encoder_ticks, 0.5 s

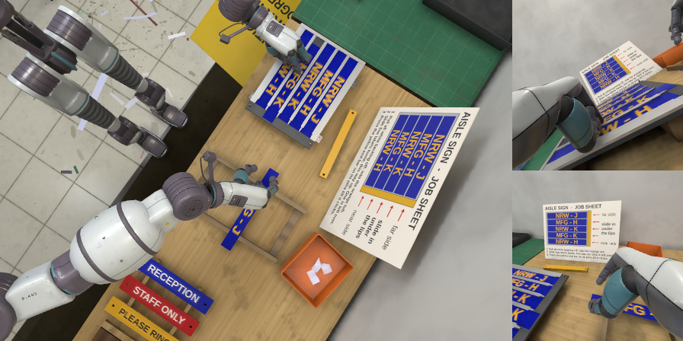R joints 71 42 -85 110 33 -45 95, 652 37 121, -1 56 -83, 100 1 0, 23, tips 21 28 153, 22 88 155, 9 54 93. L joints -12 46 -4 121 -15 -29 60, 563 366 65, 61 -2 -80, -80 -1 -61, 0, tips 30 -55 100, 26 -58 153, 8 -54 93. Torso joints 563. Base. Camera 670 -20 1041, -4 6 -100, 84 55 0
2851,2523,1080,3301,2419,1532,3133,23,21,28,153,22,88,155,9,54,93,1910,2570,2000,3430,1878,1723,2730,0,30,-55,100,26,-58,153,8,-54,93,563,0,0,2048

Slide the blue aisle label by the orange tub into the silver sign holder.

2849,2521,1078,3298,2420,1533,3133,23,21,28,154,22,88,155,9,54,92,1993,2489,1878,3497,1828,1576,2676,0,30,-54,100,27,-58,154,8,-54,93,564,0,0,2048
